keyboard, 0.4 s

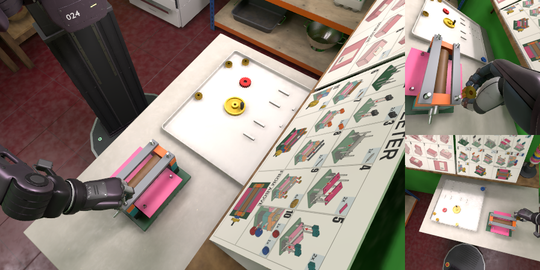R -222 622 181, 0 100 0, 93 0 36, 19, tips 12 23 104, 20 55 105, 5 55 105, -9 35 47, -18 35 43. Base. Camera 802, -4 88 48, 100 4 0

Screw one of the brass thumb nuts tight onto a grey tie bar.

> d1 f9 x15
